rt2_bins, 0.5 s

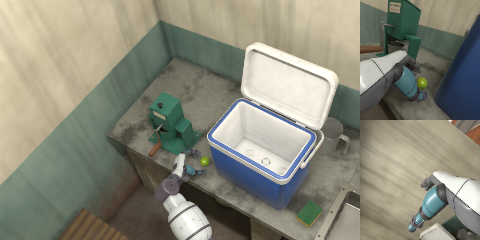R 528 57 931, 32 95 5, 95 -32 5, 119, tips 21 -14 152, 30 130 154, 6 130 155. L 461 863 52, 68 -36 -64, -58 -80 -16, 67, tips 22 -16 153, 30 -102 155, 6 -104 155. Camera -228 166 1677, 41 45 -79, 57 -81 -16

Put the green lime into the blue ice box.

0 128 128 128 128 128 128 0 128 128 128 128 128 128 128 128 128 147 127 111 128 128 128 110 128 132 128 128 126 127 128 128 128
